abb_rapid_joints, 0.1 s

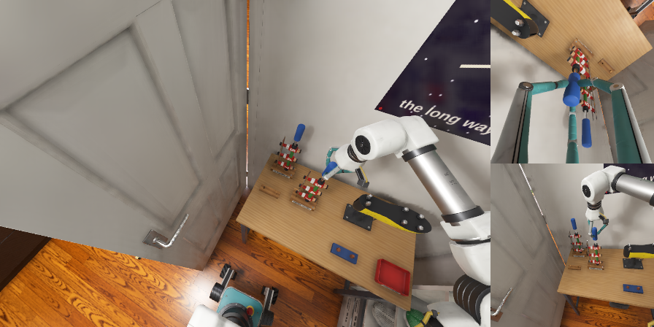R joints 139 35 -109 80 -68 86 125, 657 -124 342, 25 6 -97, -12 99 3, 23, tips 0 -15 198, 15 10 198, -19 12 199. Torso joints 202. Base. Camera 209 21 986, 47 21 -86, 40 -91 0
MoveAbsJ [139.0,35.3,-109.2,80.3,-68.5,85.8,125.1], vmax, fine, tool0;
g_MoveTo 23.5;
Set_thumb [0.0,-14.7,197.7];
Set_index [14.6,10.0,197.7];
Set_middle [-18.7,11.5,198.7];
Set_torso [201.9];
Set_base [0.0,0.0,0.0];

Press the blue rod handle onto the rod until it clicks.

MoveAbsJ [139.4,34.8,-109.7,79.5,-67.8,86.3,124.8], vmax, fine, tool0;
g_MoveTo 32.0;
Set_thumb [0.0,16.7,184.5];
Set_index [-22.3,-12.6,178.7];
Set_middle [21.5,-13.0,178.7];
Set_base [0.2,0.0,0.0];
